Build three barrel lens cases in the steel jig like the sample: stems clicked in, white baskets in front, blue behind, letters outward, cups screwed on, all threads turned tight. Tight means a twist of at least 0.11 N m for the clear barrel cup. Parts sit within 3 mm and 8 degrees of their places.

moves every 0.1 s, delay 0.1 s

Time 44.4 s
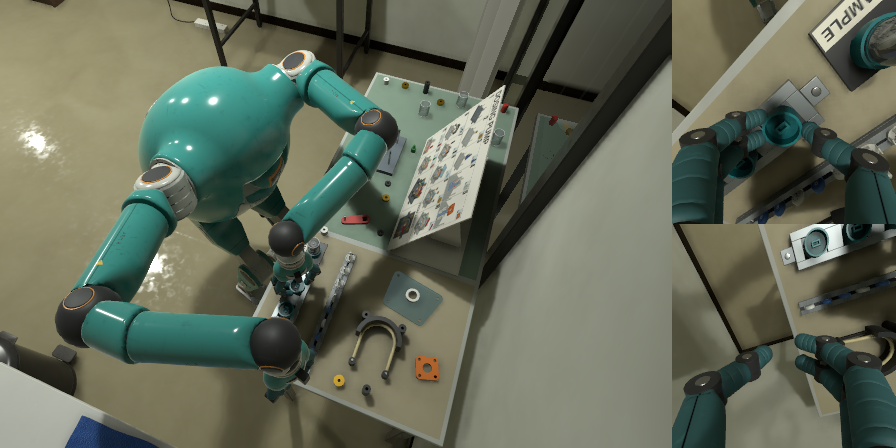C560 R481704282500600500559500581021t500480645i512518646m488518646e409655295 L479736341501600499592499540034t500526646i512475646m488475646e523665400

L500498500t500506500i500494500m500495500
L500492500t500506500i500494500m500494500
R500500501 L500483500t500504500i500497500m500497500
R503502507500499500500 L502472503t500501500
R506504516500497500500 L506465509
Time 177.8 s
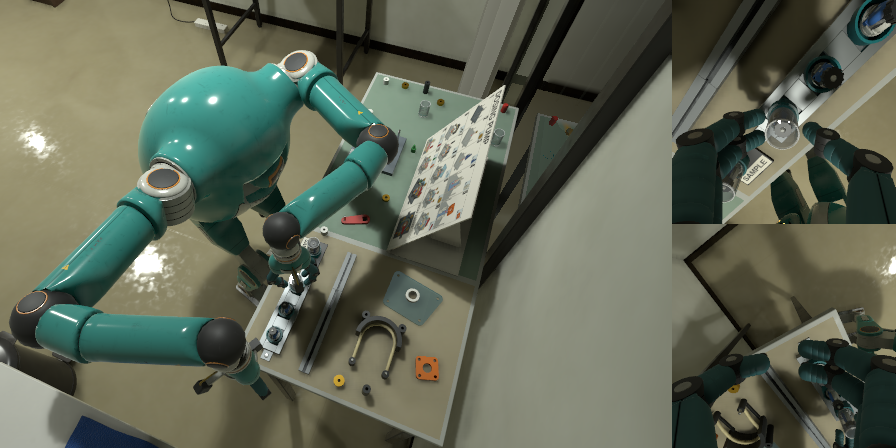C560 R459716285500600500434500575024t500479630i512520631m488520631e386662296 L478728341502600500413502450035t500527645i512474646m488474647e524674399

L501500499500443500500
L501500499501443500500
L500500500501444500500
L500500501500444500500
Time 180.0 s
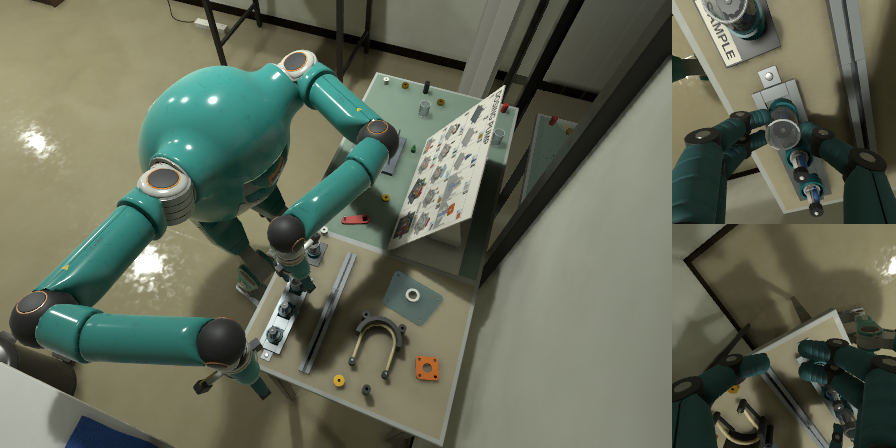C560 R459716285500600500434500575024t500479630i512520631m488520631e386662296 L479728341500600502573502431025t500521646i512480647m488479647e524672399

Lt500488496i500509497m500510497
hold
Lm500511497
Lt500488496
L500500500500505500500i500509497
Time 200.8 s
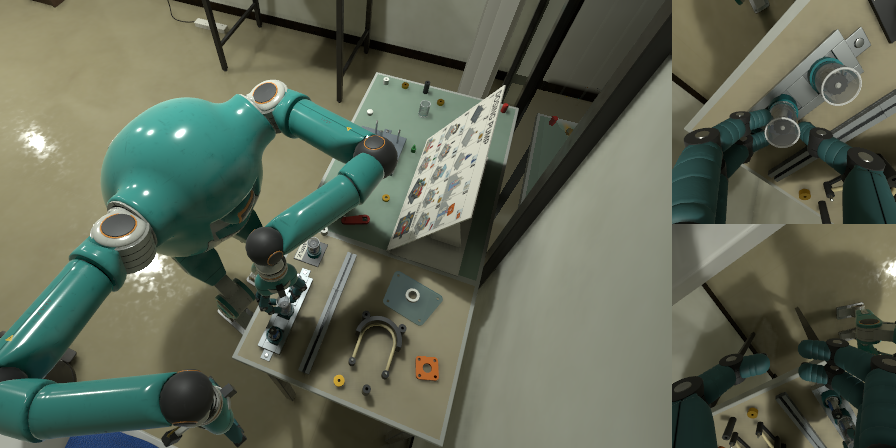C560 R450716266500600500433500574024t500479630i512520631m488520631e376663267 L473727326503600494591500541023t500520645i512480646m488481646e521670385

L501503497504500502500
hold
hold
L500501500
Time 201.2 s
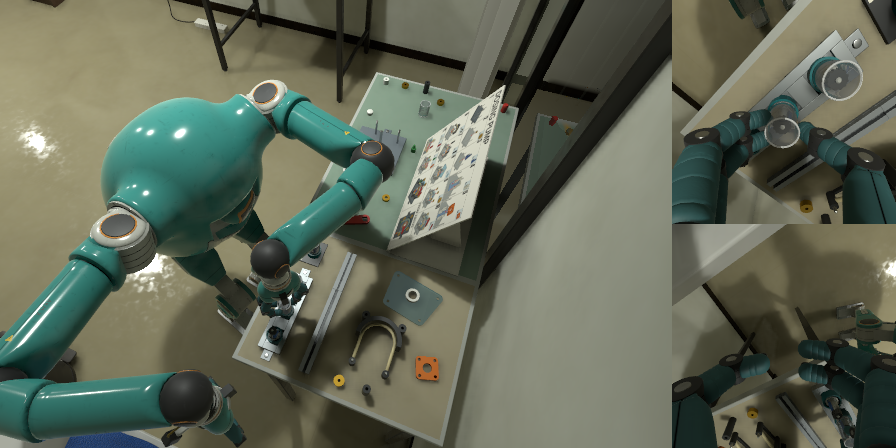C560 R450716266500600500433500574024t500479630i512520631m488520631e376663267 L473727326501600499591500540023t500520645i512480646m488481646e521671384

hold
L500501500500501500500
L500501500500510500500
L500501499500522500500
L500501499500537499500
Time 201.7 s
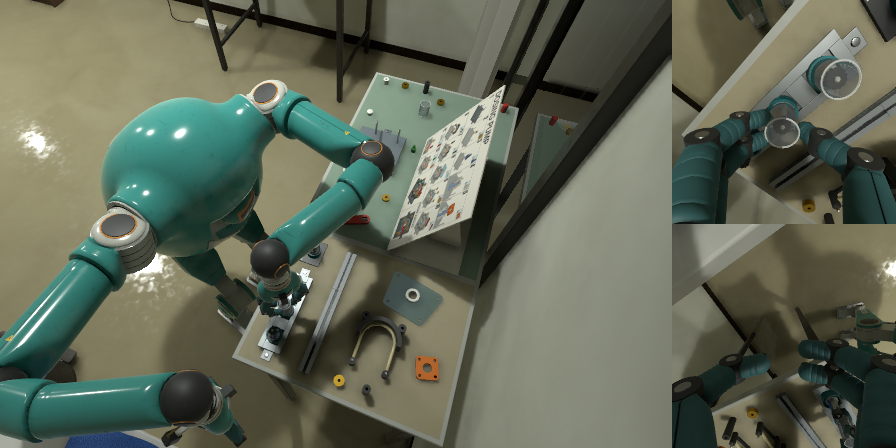C560 R450716266500600500433500574024t500479630i512520631m488520631e376663267 L473727326501600499595500531023t500520645i512480646m488481646e521672384

L500501499500548499500
L499501500500553500500
L499501500500555500500
L499501500500556500500
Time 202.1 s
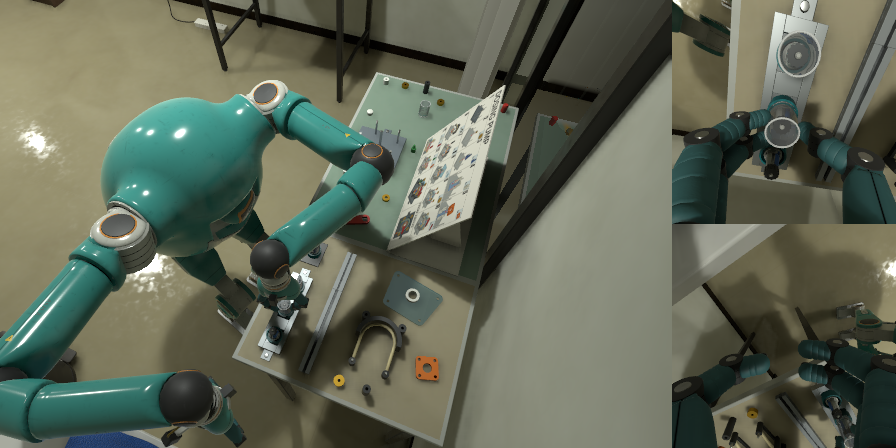C560 R450716266500600500433500574024t500479630i512520631m488520631e376663267 L473728325500600499592499460023t500520645i512480646m488481646e521674384

L499501500500556500500
L500501500499556500500
L500501500499556500500
L500501501500556500500
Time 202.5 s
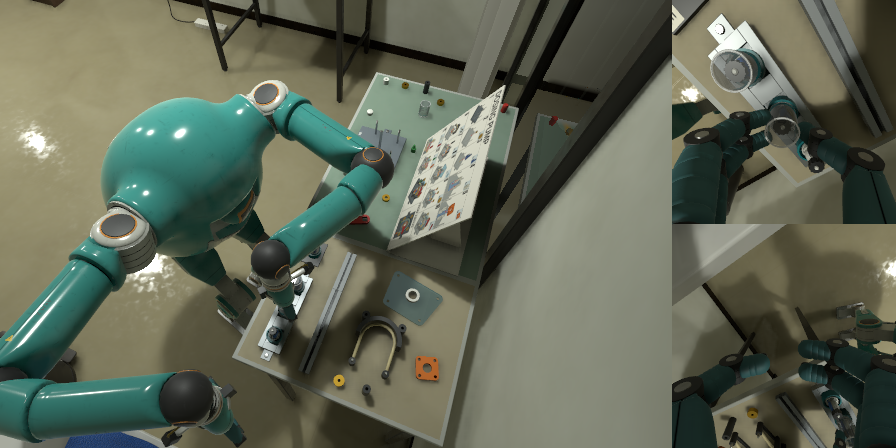C560 R450716266500600500433500574024t500479630i512520631m488520631e376663267 L472728325499600499531499405023t500520645i512480646m488481646e521676384

L500501501500556499500
L500501501500556499500
L500501501500555500500
L500501500500556500500
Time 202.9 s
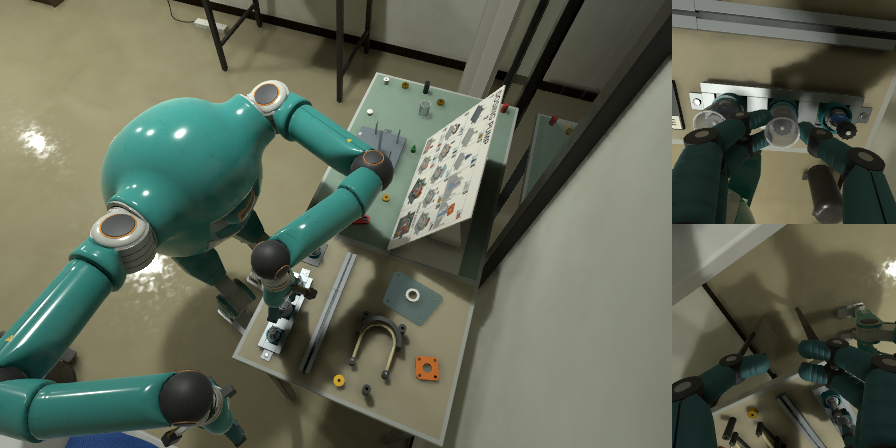C560 R450716266500600500433500574024t500479630i512520631m488520631e376663267 L472728326499600500449500414023t500520645i512480646m488481646e521678383

L501501500499556500500
L501501501499556500500
L501501501500556500500
L501501500500556499500
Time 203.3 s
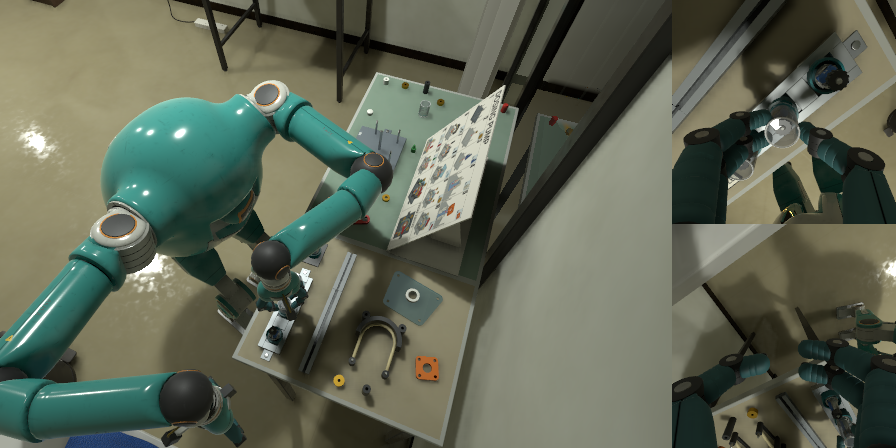C560 R450716266500600500433500574024t500479630i512520631m488520631e376663267 L472728326499600501402499481023t500520645i512480646m488481646e521680383

L501501500499555499500
L501501500500555500500
L502501500500556500500
L502501499499556500500
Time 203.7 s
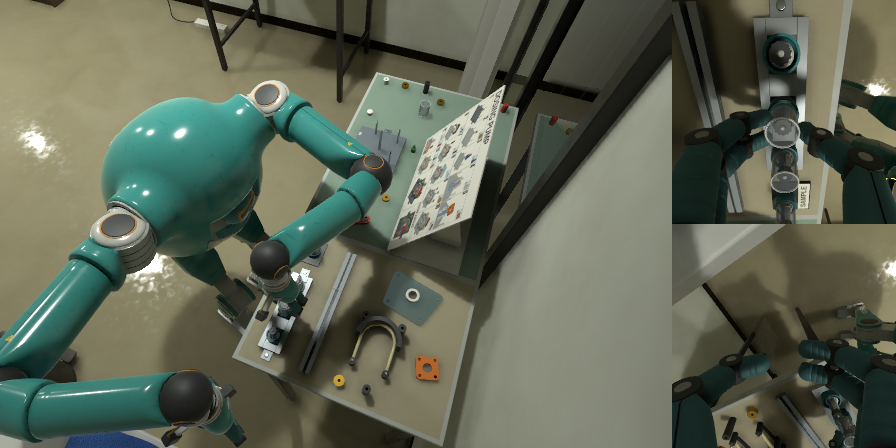C560 R450716266500600500433500574024t500479630i512520631m488520631e376663267 L472728326500600502420499560023t500520645i512480646m488481646e520681382

L501501499499556499500
L501501499500556499500
L501501499500555499500
L501501499500548500500
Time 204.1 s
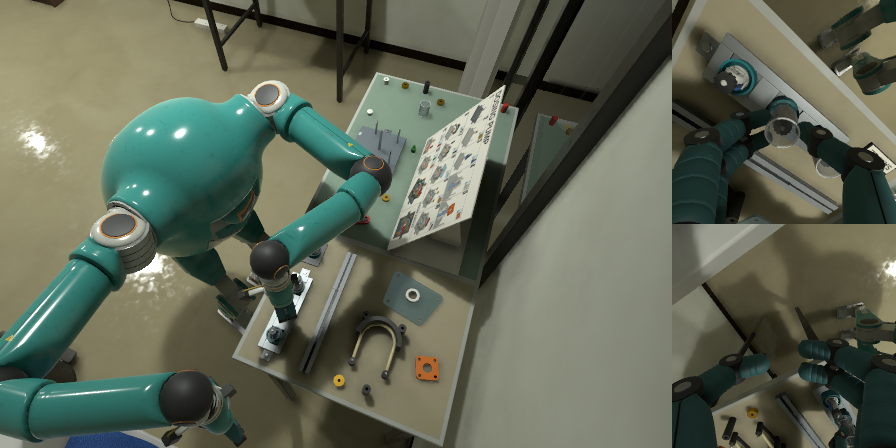C560 R450716266500600500433500574024t500479630i512520631m488520631e376663267 L473728326501600501492499600023t500520645i512480646m488481646e520681382

L501501499500539500500
L500501499500529500500
L500501499500519500500
L500501500499509500500
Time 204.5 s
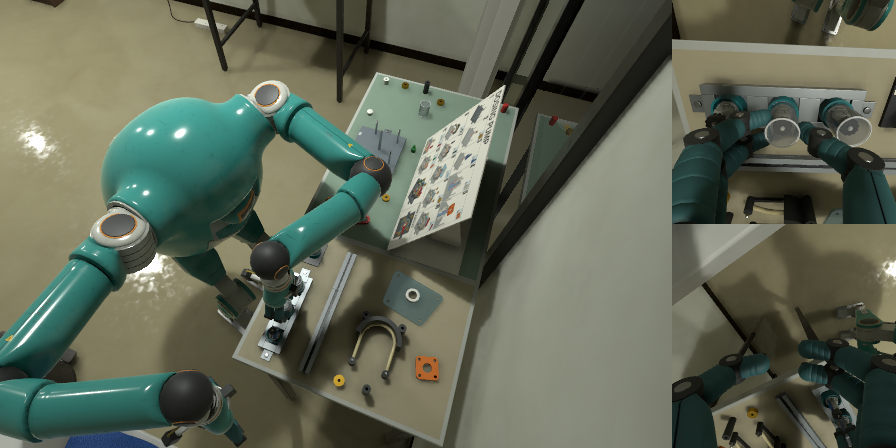C560 R450716266500600500433500574024t500479630i512520631m488520631e376663267 L473728326501600501543499590023t500520645i512480646m488481646e520682382

L500501500
L500501500500500500500
hold
Lt500488496i500510497m500508498
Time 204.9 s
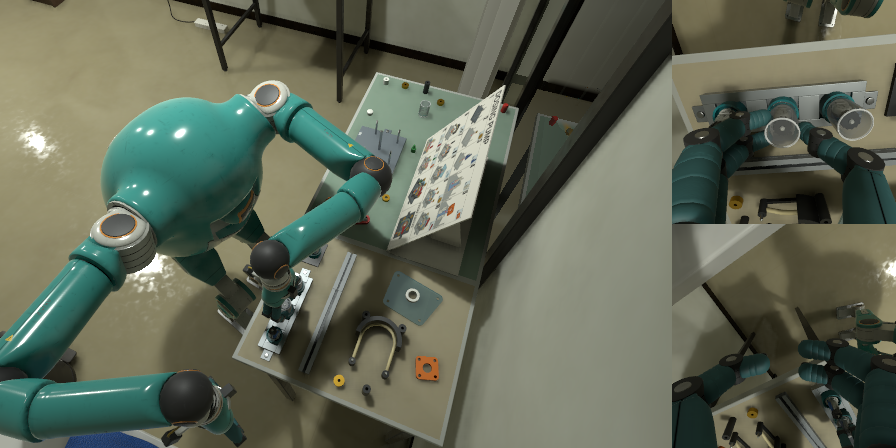C560 R450716266500600500433500574024t500479630i512520631m488520631e376663267 L473728326501600500548499588023t500520645i512480646m488481646e521682382

Lt500496499i500503499m500503499
Lt500501500i500499500m500499500
Lt500502500i500498500m500498500
Lt500503500i500497500m500497500
Lt500504500i500496500m500496500
hold
Lm500497500
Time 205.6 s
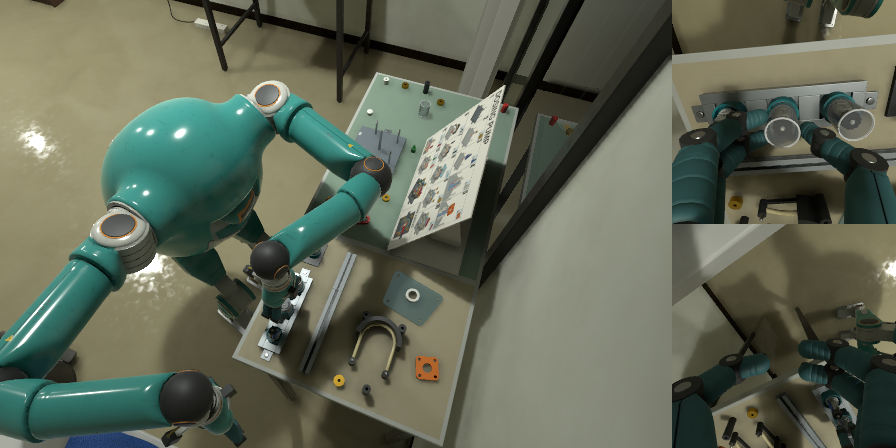C560 R450716266500600500433500574024t500479630i512520631m488520631e376663267 L473729326501600500548499588031t500525646i512476646m488477646e521682382

Lt500501500m500498500
Lt500501500m500498500
L500500500500498500500
L500500500500489500500
L500500500500478500500
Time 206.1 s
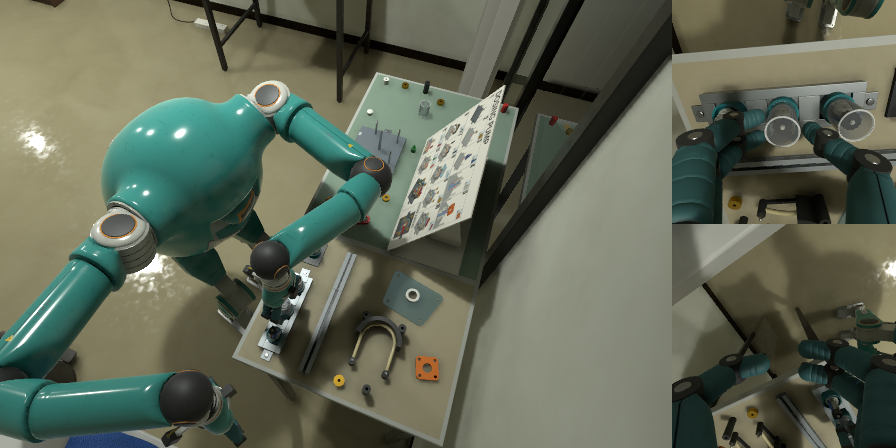C560 R450716266500600500433500574024t500479630i512520631m488520631e376663267 L473729326501600500545499590035t500527646i512474646m488474647e521682382

L500500500500464500500
L500500501500452500500
L500500501500446501500
L499500501500444501500e500496500
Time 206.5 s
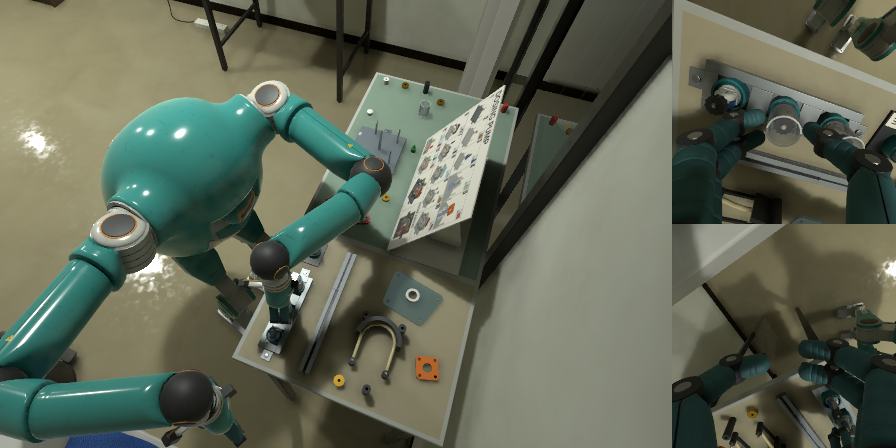C560 R450716266500600500433500574024t500479630i512520631m488520631e376663267 L473728326501600501487500599036t500527646i512474646m488474647e521682383

L499500500501443500500
L499500500501443500500
L499500500500444500500
L499500500500444500500
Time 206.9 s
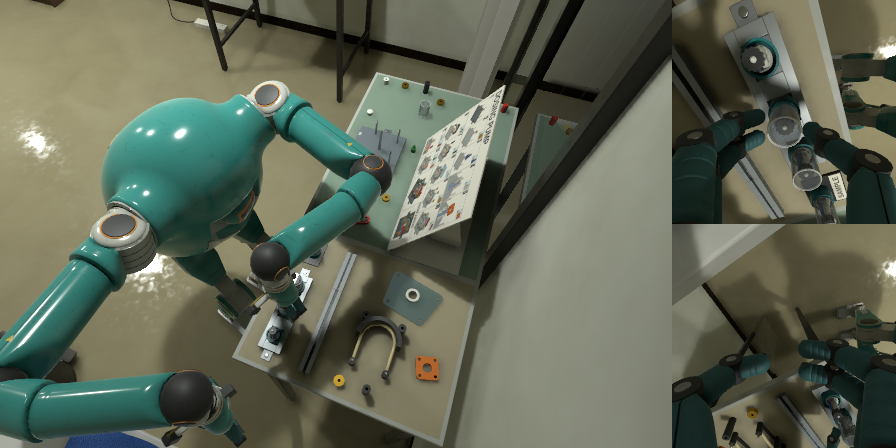C560 R450716266500600500433500574024t500479630i512520631m488520631e376663267 L473729326500600502416499555036t500527646i512474646m488474647e520680382

L499500500500443501500
L499500500500443500500
L500500500500443500500
L499500499500444500500
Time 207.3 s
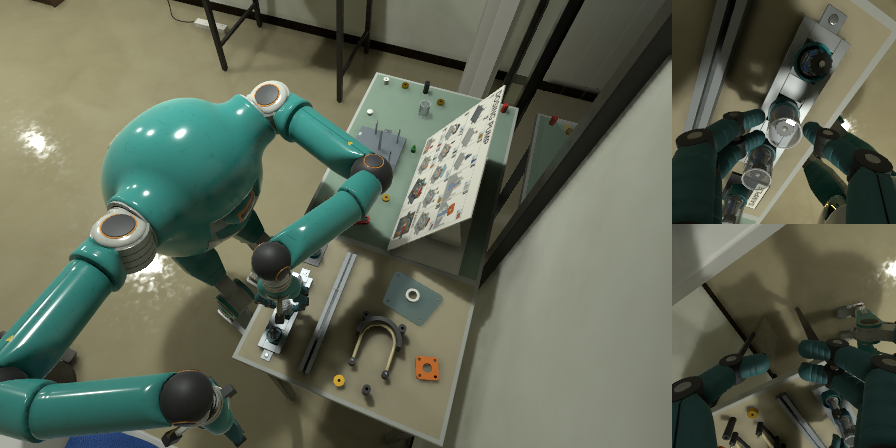C560 R450716266500600500433500574024t500479630i512520631m488520631e376663267 L472728326499600501404500473036t500527646i512474646m488474647e521679383

L500500499500444500500
L500500499500443500500
L500500499500443500500
L500500499500444501500e500492501
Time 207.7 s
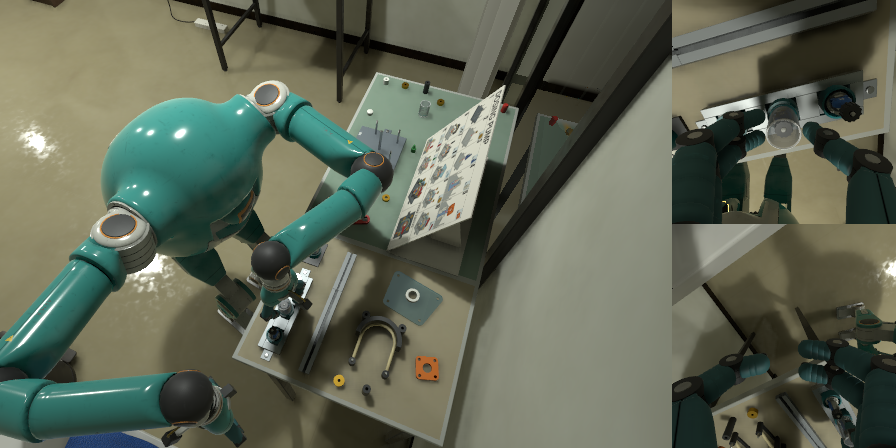C560 R450716266500600500433500574024t500479630i512520631m488520631e376663267 L472729326499600500458499409036t500527646i512474646m488474647e521678383

L501500499500444501500
L501500500501445500500
L500500500501451500500
L500499499500460500500
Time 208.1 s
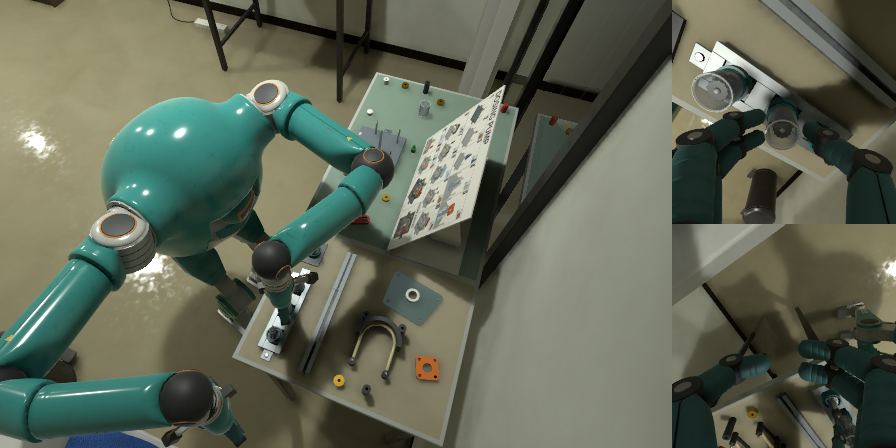C560 R450716266500600500433500574024t500479630i512520631m488520631e376663267 L472728326499600499538500408036t500527646i512474646m488474647e521676383

L500500500500471500500
L500500500500481500500
L500500500500491500500
hold
